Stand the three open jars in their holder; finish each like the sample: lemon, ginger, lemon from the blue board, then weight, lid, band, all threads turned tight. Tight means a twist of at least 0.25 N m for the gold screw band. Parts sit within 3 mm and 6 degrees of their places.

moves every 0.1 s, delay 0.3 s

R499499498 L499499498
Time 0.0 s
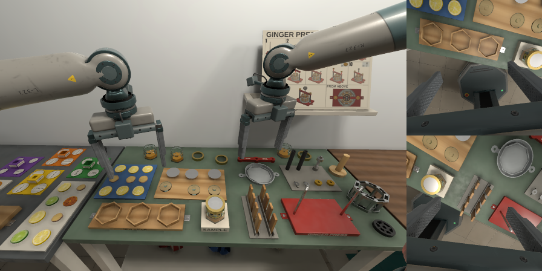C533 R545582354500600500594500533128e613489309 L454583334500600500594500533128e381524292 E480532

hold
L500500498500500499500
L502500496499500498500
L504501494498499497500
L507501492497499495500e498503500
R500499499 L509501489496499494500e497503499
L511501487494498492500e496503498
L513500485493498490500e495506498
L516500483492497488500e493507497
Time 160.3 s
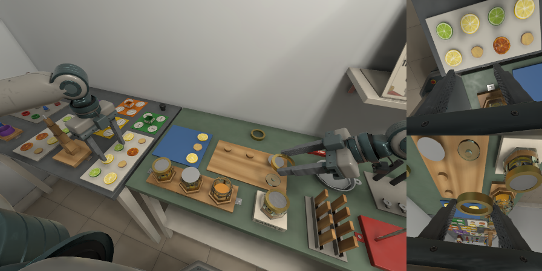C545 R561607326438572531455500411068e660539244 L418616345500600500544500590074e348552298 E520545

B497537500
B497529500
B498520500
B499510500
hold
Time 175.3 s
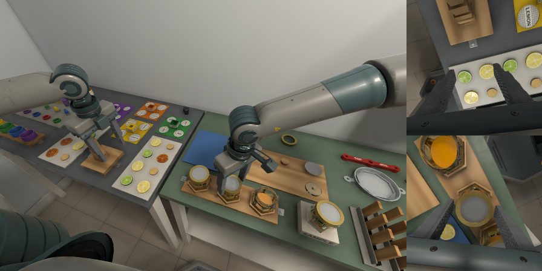C545 R524628318500600500422500438079e599524307 L419616345500600500544500590074e348552298 E520545

R501499499500426500500
R501499499500426500500e502506501
R501499499500426500500
R500500498500426500500
R500500498500426500500e501506501
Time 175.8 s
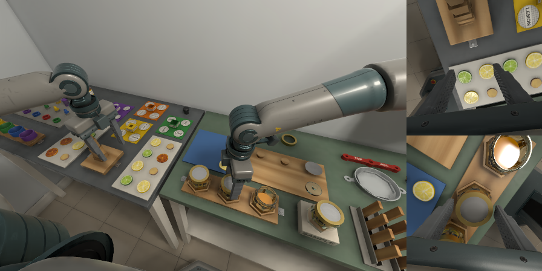C545 R524628318500600500515500401079e601527307 L419616345500600500544500590074e348552298 E520545

R500500498500426500500
R501499499500435500500
R501499499500456500500
hold
hold
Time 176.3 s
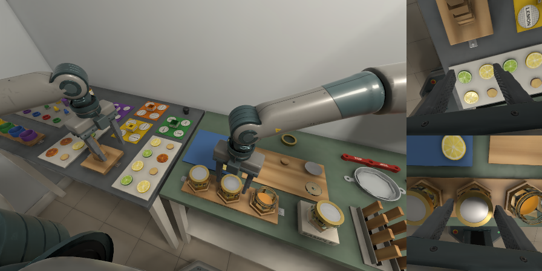C545 R524628318500600500593500463079e602529307 L419616345500600500544500590074e348552298 E520545

hold
hold
R500499498500500500480
hold
hold
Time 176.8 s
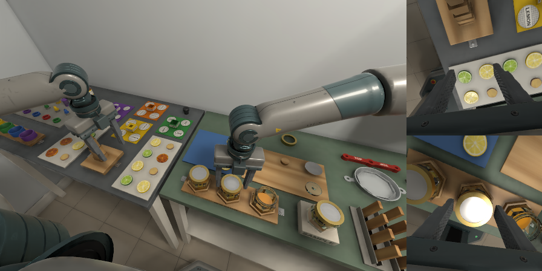C545 R524628318500600500600500490079e602530307 L419616345500600500544500590074e348552298 E520545

hold
R500499498500508500500
R500499498500528500500e499495500
R500500498500549500500
R500500498500562500500
R501500499500567500500
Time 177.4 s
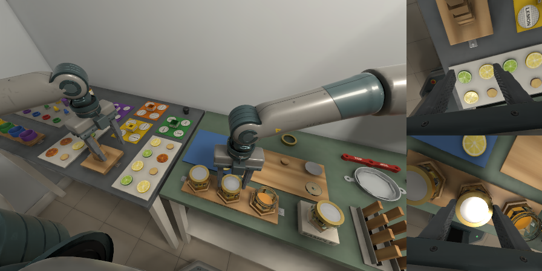C545 R524628318500600500599500486068e602530307 L419616345500600500544500590074e348552298 E520545

R501500499500569500500e498496500
R501500499500570500500
R500500499500570500500
R500500499500570500500e497495500
R500500499500570500500
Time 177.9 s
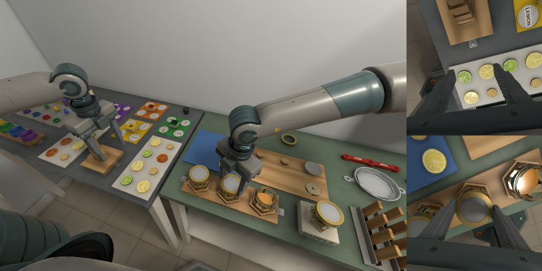C545 R524628318500600500553500415068e601529307 L419616345500600500544500590074e348552298 E520545

R500500499500570500500
R500500499500569500500e496494500
R500500499500569500500
R500500499501569500500
R501500499501566500500
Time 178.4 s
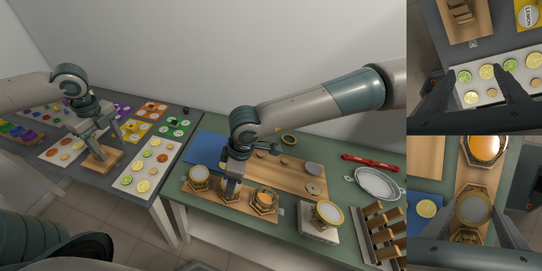C545 R523628318500600499459500409068e600526307 L419616345500600500544500590074e348552298 E520545

R501500499500555500500
R501500499500544500500e498495500
R501499499500535500500
R501499498500526500500
R500499498500516500500
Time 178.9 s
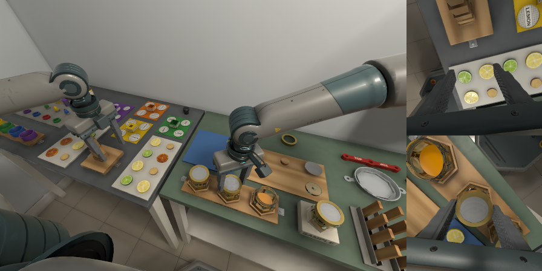C545 R524629318500600500404500474069e599524307 L419616345500600500544500590074e348552298 E520545

hold
hold
hold
hold
R501499499500502500511
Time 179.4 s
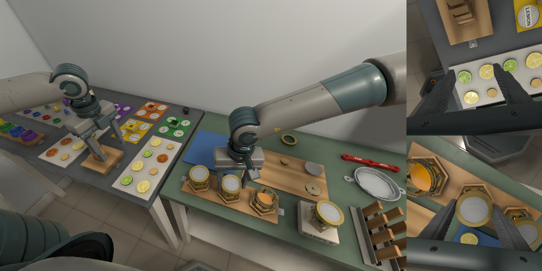C545 R523629318500600500400500501069e598523307 L419616345500600500544500590074e348552298 E520545

R501498499
R501490499500501500500
R501481502500498500500
R501478514500492500500
R500483529500485500482
R500495542500481500500
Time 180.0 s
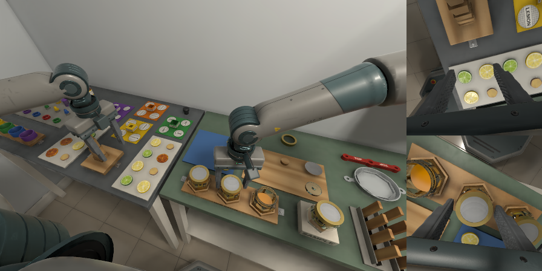C545 R524628318500600500400500502079e599522307 L419616345500600500544500590074e348552298 E520545

R501507549500478500500
R501517549500478500500
R501521545501478500500
R501522538501478501500
R501521531501478501500e490523509
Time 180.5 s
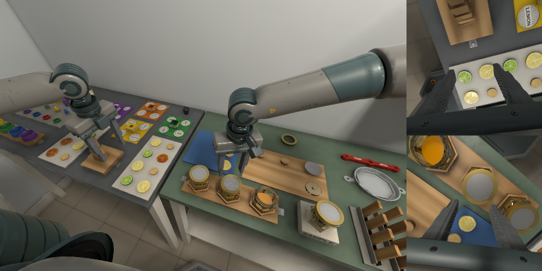C545 R524624330500600499401500483061e599523307 L419616345500600500544500590074e348552298 E520545

R501518522501477500500
R500515515501478500500
R500509508501485500500
R501505503501492500500
R501501500
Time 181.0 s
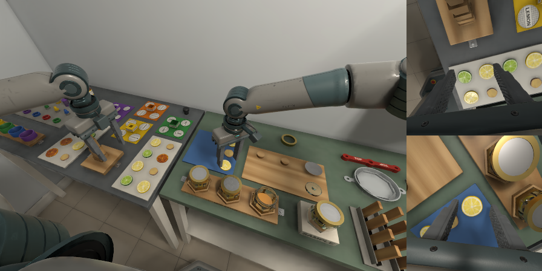C545 R524632345500600499412499453061e595533311 L419616345500600500544500590074e348552298 E520545

hold
hold
R499505500
R497511500
R497517500
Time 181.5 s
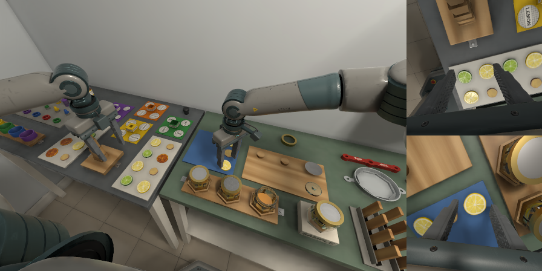C545 R524635348500600500419500441061e594536312 L419616345500600500544500590074e348552298 E520545

R498519500
R500517499
R501513498
R501507499
R501504499
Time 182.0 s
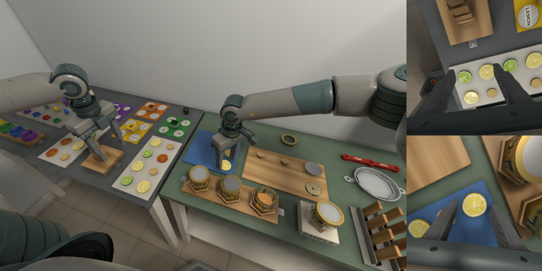C545 R523640348500600500419500441061e593539313 L419616345500600500544500590074e348552298 E520545

hold
hold
hold
R500499498500500500497
hold
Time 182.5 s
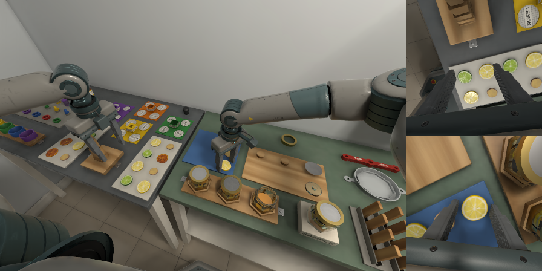C545 R523644348500600500419500441061e593542313 L419616345500600500544500590074e348552298 E520545

R500499498500500500497
hold
R501499499500500501497
hold
R501499499500500500497
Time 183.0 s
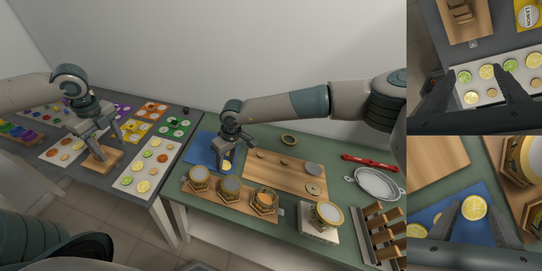C545 R523644348500600500419500442055e592542313 L419616345500600500544500590074e348552298 E520545

hold
hold
hold
R500499499500500500497
R500499499500500500496
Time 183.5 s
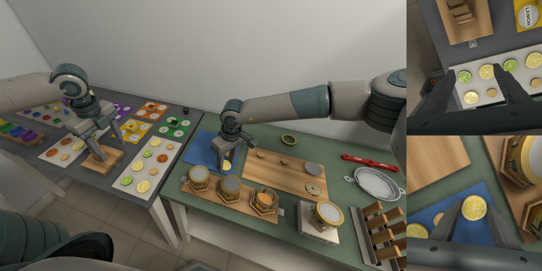C545 R523644348500600500419500441050e593542313 L419616345500600500544500590074e348552298 E520545

R500499499500500500508
hold
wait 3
R502489498501497501500
R503478496501493501500
R506462492501488500500
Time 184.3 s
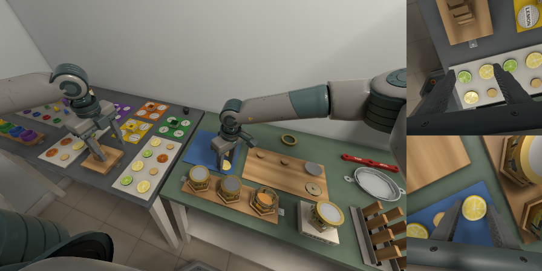C545 R523644348500600499419500441049e592542313 L419616345500600500544500590074e348552298 E520545

R509452486500483500500
R515447477500481500500
R521449469499480500500
R528457460499479500500e535469476
R532466453499479500500
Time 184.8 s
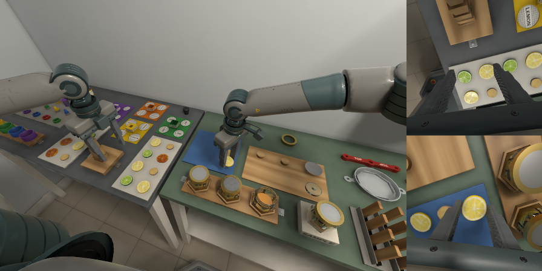C545 R525632346500600501428500431049e596536311 L419616345500600500544500590074e348552298 E520545

R535478448499479500500
R537488445499479500500
R538499445499479499500
R537508447499479499500
R532515453499479500500e532507477
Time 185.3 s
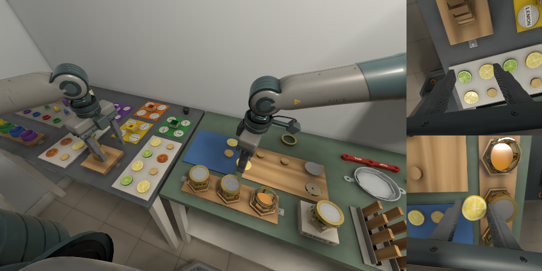C545 R536617329499600501451500413049e610523301 L419616345500600500544500590074e348552298 E520545

R526519461499480500500e526510482
R517520474500485500500e517513490
R509520485500491500500e507515498
R503514493e501512502
hold
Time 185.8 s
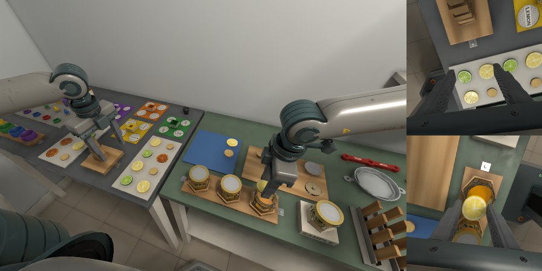C545 R549621310500600500479500402049e626524290 L418616345500600500544500590074e348552298 E520545

hold
R501500499500500500500
hold
hold
hold
hold
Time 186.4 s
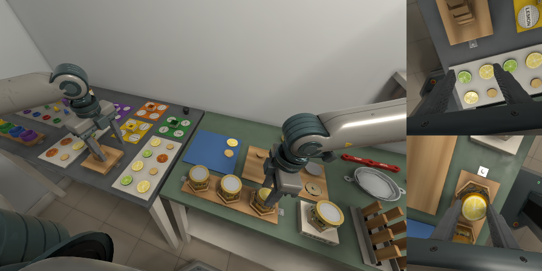C545 R550626308500600500484500401049e628528290 L418616345500600500544500590074e348552298 E520545

hold
R500499499500500500512
hold
hold
hold
R500498500500499500500
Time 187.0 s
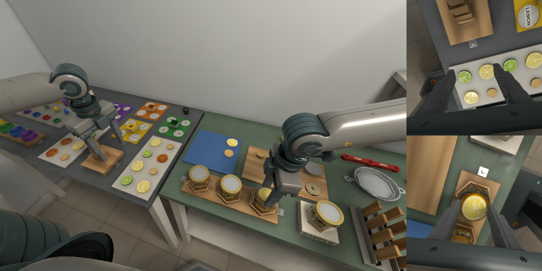C545 R550626308500600500484500401061e628528290 L418616345500600500544500590074e348552298 E520545

R498492506500497500500
R495487515500495500500
R488487531501493500500
R482491546501491500497
R477498557500490500500
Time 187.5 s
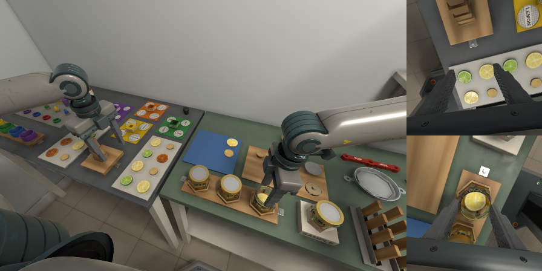C545 R550625309500600500486500401061e627528290 L418616345500600500544500590074e348552298 E520545

R475505563500490500497e465511529
R474511565501490500500e462516530
R475514565501490500497e459519530
R475517563501490500500e457522529
R476518562501490500500
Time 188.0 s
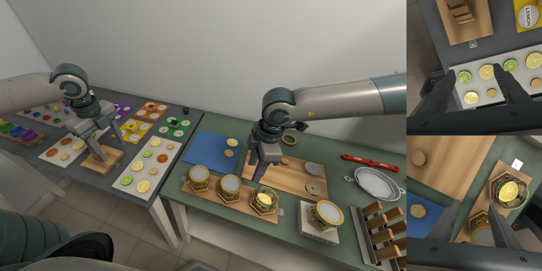C545 R542623330500600499498499400055e618528298 L418616345500600500544500590074e348552298 E520545

R478519556502490500500
R481519548502490501500
R486517537502490501500
R491514526501490500500
R495509515501493500500
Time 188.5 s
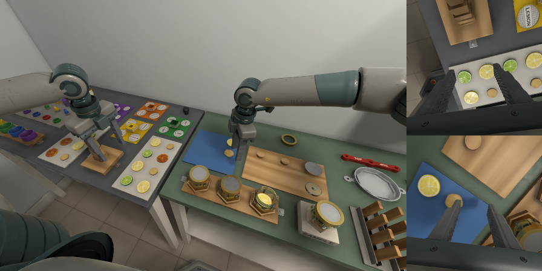C545 R532630355500600499513499401052e601537309 L419616345500600500544500590074e348552298 E520545

R498504507501496500500
hold
hold
hold
R501505498
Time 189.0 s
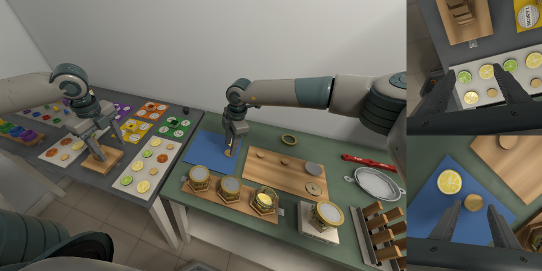C545 R529635364500600499523499403052e593543313 L419616345500600500544500590074e348552298 E520545

R500512498
R500517498
R500519499
R501516499
R501512499
R501507499
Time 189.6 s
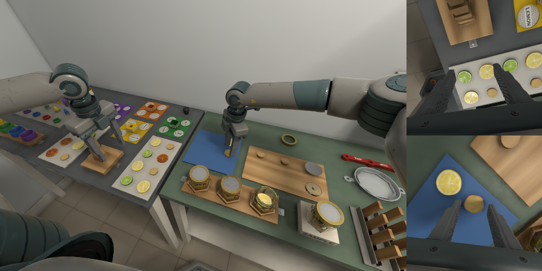C545 R529638364500600499523500403052e593545313 L419616345500600500544500590074e348552298 E520545

hold
R500501499
hold
R500500499501500500497
R501499499501500500496
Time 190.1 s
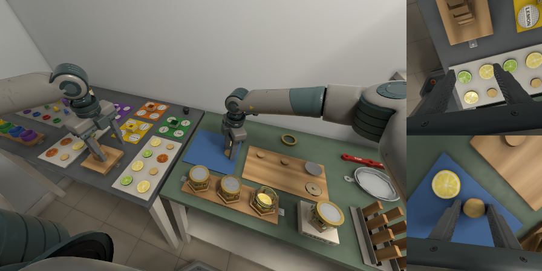C545 R529643364500600499523500403052e592549314 L419616345500600500544500590074e348552298 E520545

R501499499500500500497
R501499498500500500500
R501499498500500500497
hold
R501499499500500500497
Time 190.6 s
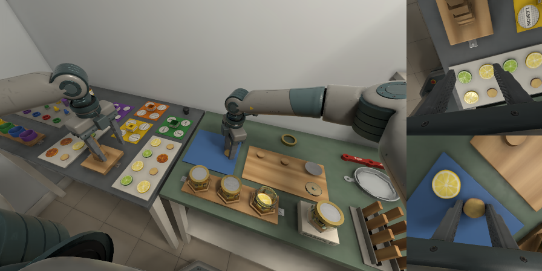C545 R529643364500600500523500403046e592549314 L419616345500600500544500590074e348552298 E520545

hold
hold
hold
hold
hold
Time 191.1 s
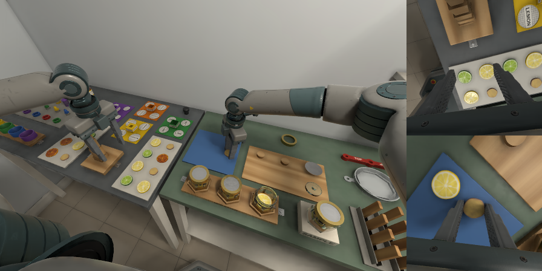C545 R529643364500600500523500403041e592549314 L419616345500600500544500590074e348552298 E520545

R502491495
R504482489
R510474475
R515470461
R519470451
R522471445e537470479
R523473442e537472477
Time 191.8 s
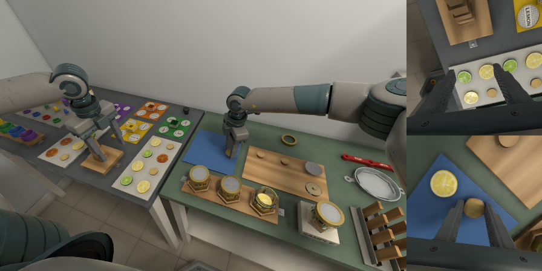C545 R530639361500600500523500403041e595546312 L419616345500600500544500590074e348552297 E520545

R524475440
R523477438
R524479438
R524482438
R524486439
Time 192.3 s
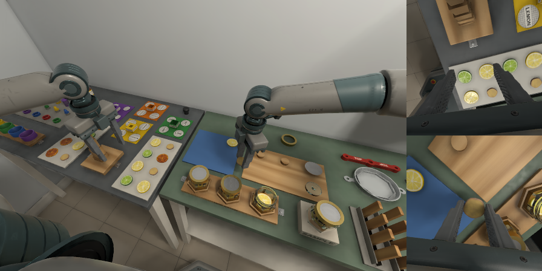C545 R538628340500600501523501403041e611534304 L419616345500600500544500590074e348552298 E520545

R521493445e527491476
R518500453e522496481
R512508467e512503490
R507513481e506509497
R503512491
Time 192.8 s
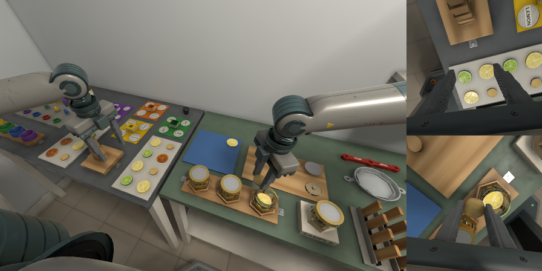C545 R547622316500600501523501403041e625527292 L418616345500600500544500590074e348552298 E520545

R502507496
hold
hold
hold
hold
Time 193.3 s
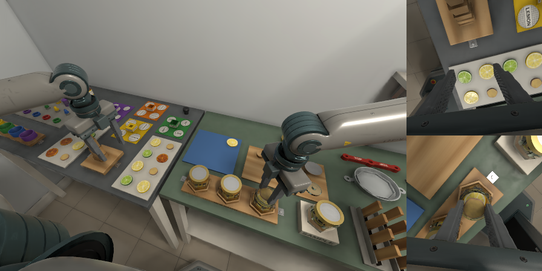C545 R550625308500600500523500403041e628529290 L418616345500600500544500590074e348552298 E520545

R500499499500500500511
hold
hold
hold
R500496503
R498489511
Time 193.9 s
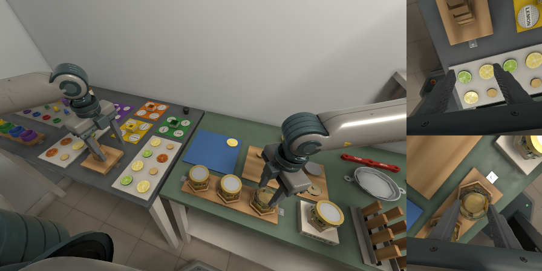C545 R550626308500600500523500403052e628529290 L418616345500600500544500590074e348552298 E520545

R495486525
R491487542
R487493556501500500509e475500520
R485499565e472507524
R484504568e467510527
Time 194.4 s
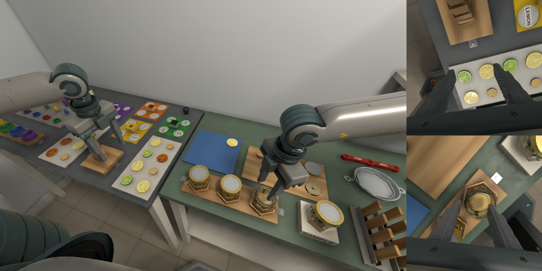C545 R549623313500600500523500403052e627528291 L418616345500600500544500590074e348552298 E520545

R485508569e465516528
R485511569e463519528
R485513569e460522528
R485515569e458525527
R485517568e455526526
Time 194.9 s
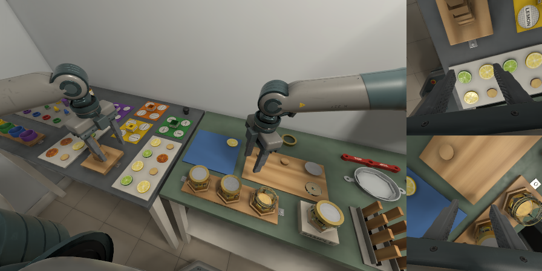C545 R543623340500600499523499403061e616530300 L418616345500600500544500590074e348552298 E520545

R486518563
R488517557
R490516546
R492514535
R495510523
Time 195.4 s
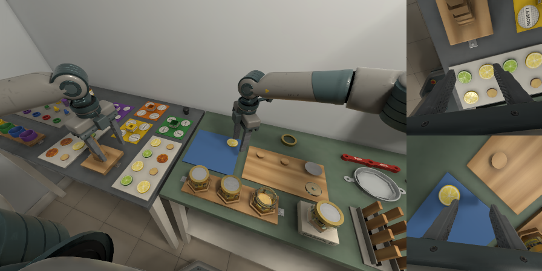C545 R537630367500600499523499403061e599540310 L419616345500600500544500590074e348552297 E520545

hold
hold
hold
hold
R500506498500500500500
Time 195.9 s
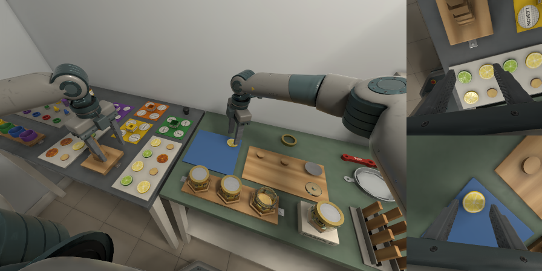C545 R534635380500600500523500403061e587547315 L419616345500600500544500590074e348552297 E520545

R500512498
R500518498
R501519499
R501516499
R501512499
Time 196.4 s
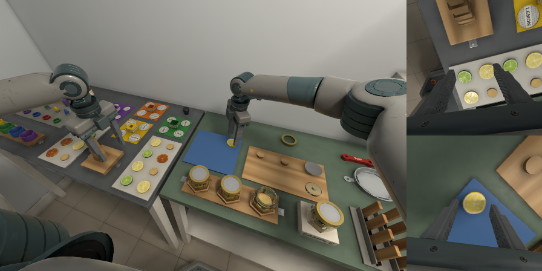C545 R534637380500600500523500403061e587548315 L419616345500600500544500590074e348552298 E520545

R501508498
hold
hold
hold
R500499499500500500497
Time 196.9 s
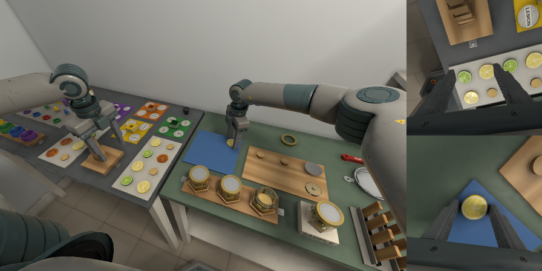C545 R534643380500600500523500403061e586552315 L419616345500600500544500590074e348552297 E520545

R500499499500500500496
hold
R501499499500500500497
hold
R501498499500500500497
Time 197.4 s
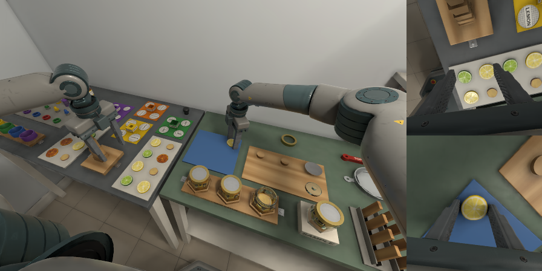C545 R534644380500600500523500403057e586553316 L419616345500600500544500590074e348552298 E520545

hold
R500498498500500500497
R500499498
hold
hold
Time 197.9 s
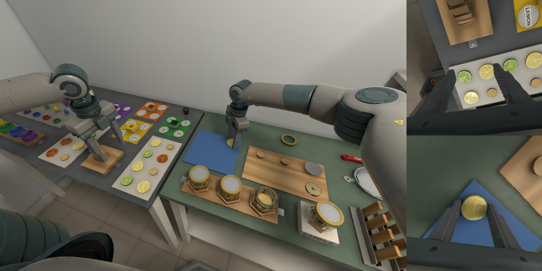C545 R534644380500600500523500403051e586553316 L419616345500600500544500590074e348552297 E520545

hold
R502491494
R504483487501500500497
R507475472501500500496
R510473457500500501508
R512472446e540469483
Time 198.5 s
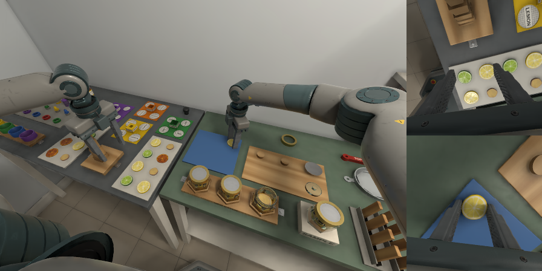C545 R534643379500600500523500403049e586552315 L419616345500600500544500590074e348552297 E520545

R514474439499500501508e540470481
R514476436e539472479
R514478434
R515479434
R515480433
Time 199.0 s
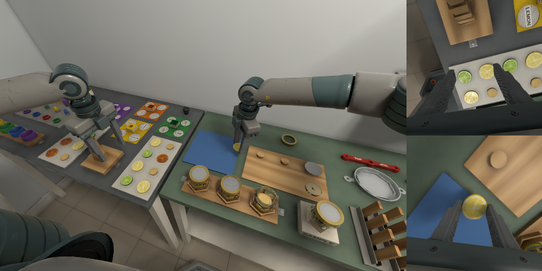C545 R538632361500600501523501403048e600541310 L419616345500600500544500590074e348552298 E520545

R515482433
R515484433
R515487433e526484476
R514490435
R513496440
